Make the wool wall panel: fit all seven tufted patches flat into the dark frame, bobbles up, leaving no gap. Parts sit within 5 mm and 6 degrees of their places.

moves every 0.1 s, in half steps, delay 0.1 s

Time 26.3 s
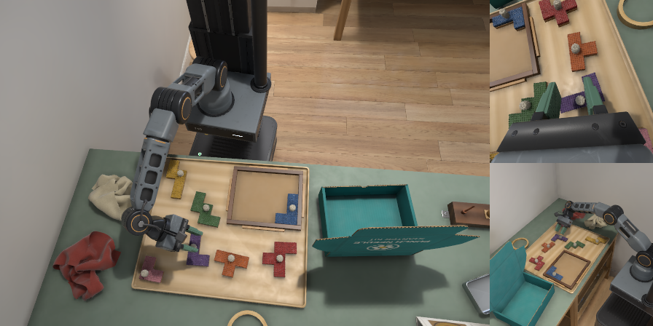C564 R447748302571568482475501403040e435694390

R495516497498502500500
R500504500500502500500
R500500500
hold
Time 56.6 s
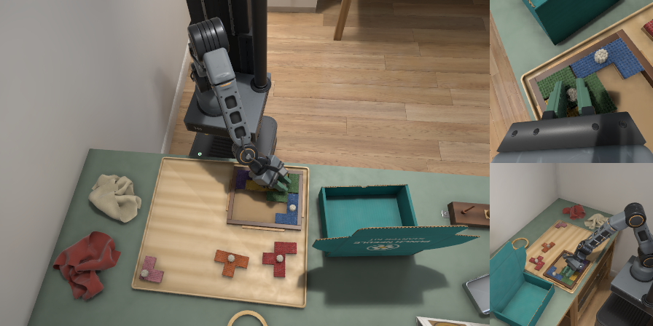C564 R519758351565569467454501411020e467662422

hold
R500502500500500498510
hold
R502500500500502500500
hold
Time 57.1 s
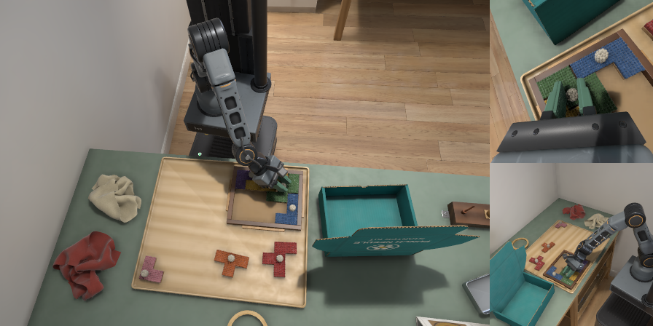C564 R520758351565568467454501411030e467662422

R500500500
hold
hold
hold
R493466497
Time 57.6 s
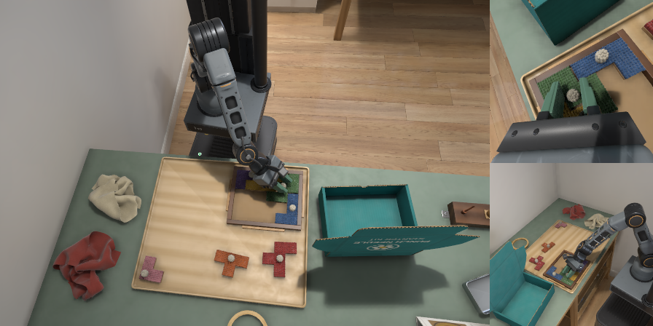C564 R520758351565569467454501411030e467662422

R484434491500502500511
R455440475500506500500
R428462455500510500500
R413482442500512500500
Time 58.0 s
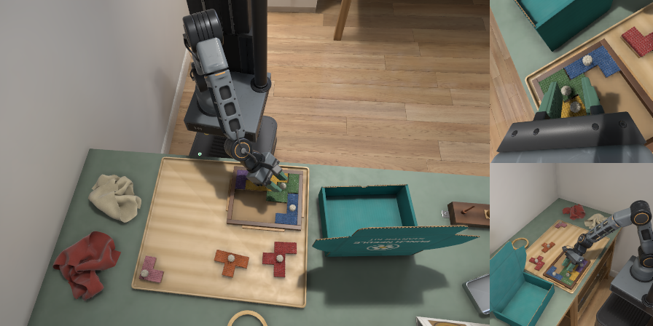C564 R510747345563568464450501414041e462660428

R408494441500514500500
R409500443500514500500
R406500442500514500500
R406500442500516500500
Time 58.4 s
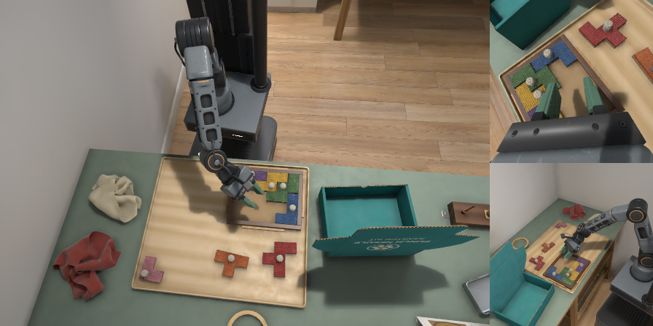C564 R490746332559568457441501419041e457662422

R406500442500518502500
R406500442500518502500
R406500442500518500500
R406500442500518500500
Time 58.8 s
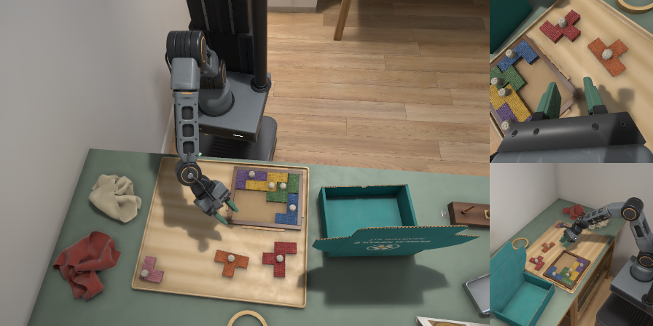C564 R469746319553569451431501428041e450666415

R406498442498518500500
R406498442498518500500
R407498443500518502500
R406498442500518502500
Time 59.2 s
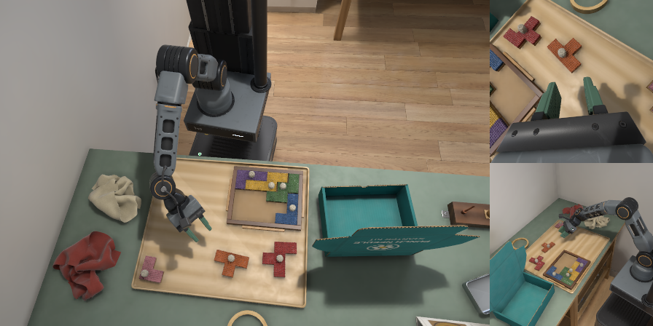C564 R448746306546569444422501438041e443672407

R406500442498518500500
R406500442498516500500
R406498442500516500500
R409498443500516500500
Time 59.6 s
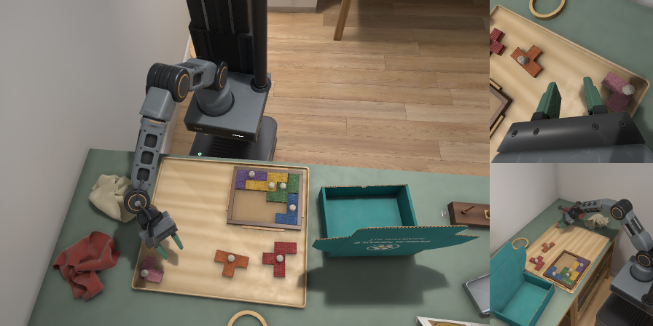C564 R426746293539569439415501448041e435682399

R413500444498514500500
R423506450498510500500
R438514461500508500500
R464522476500508500500
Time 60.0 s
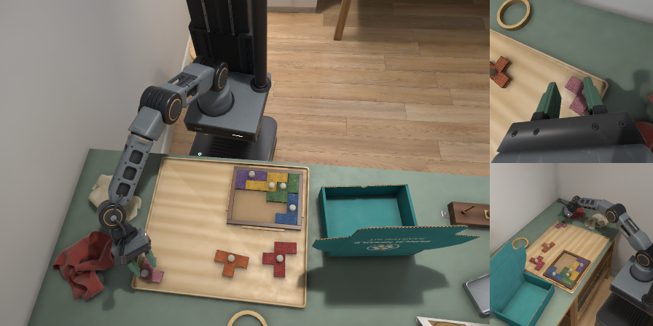C564 R409747283533569436411501455041e427697391

R485526487
R495518495
hold
hold
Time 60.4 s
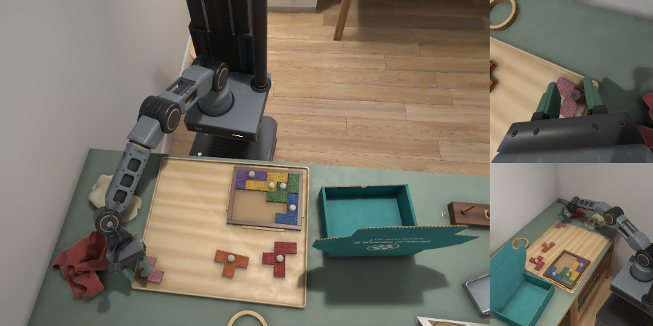C564 R407751281532569435410501457041e426701389

hold
hold
R502516500498502500500
R500532498
R500536498
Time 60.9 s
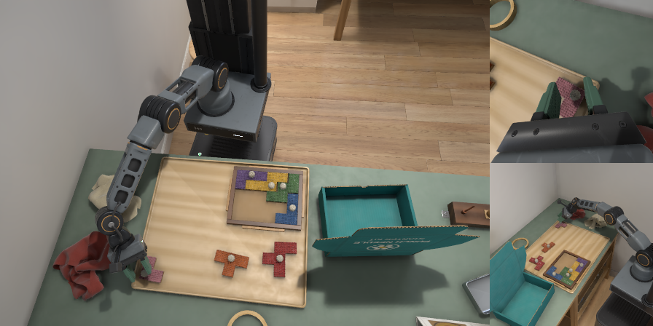C564 R407755281531569434409501457041e426701389

R500530500
R500520500
R500512500
R500506500
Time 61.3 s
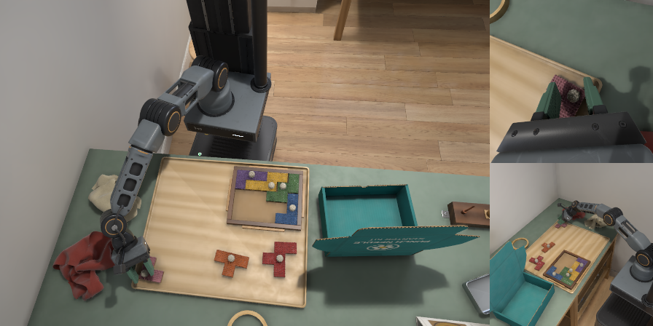C564 R407760281531569434410501457041e425703388

hold
hold
R500498500500500500460
hold
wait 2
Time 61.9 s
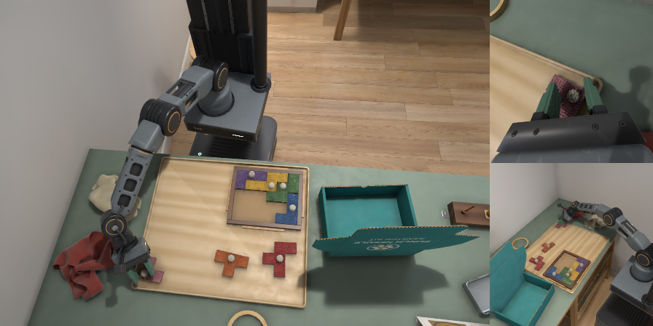C564 R407760281531569434410500457040e425703388

hold
hold
hold
hold
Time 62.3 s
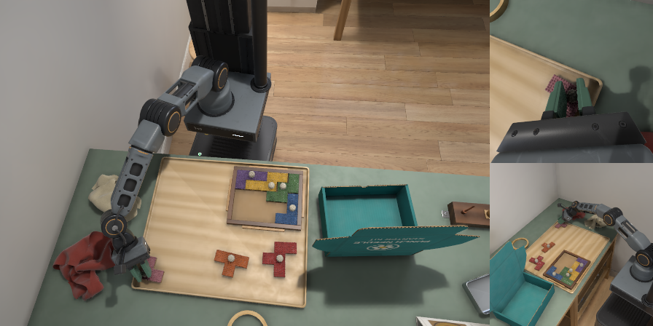C564 R407760281531569434409500457020e425703388

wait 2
R500466500
R500430502500502498500
R511414512497510495500
R525422519494518491500
